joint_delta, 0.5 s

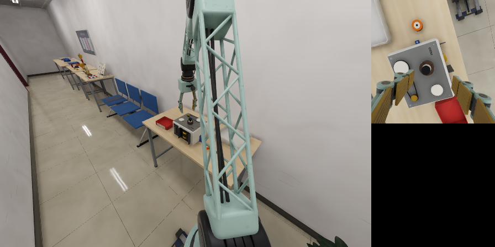R joints 39 33 94 -2 48 -12, 661 -527 325, 5 -7 -100, 44 90 -4, 90. Torso joints 158. Camera 42 146 806, 57 -60 -56, -72 -69 0

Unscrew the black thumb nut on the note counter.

R521546445514558623500
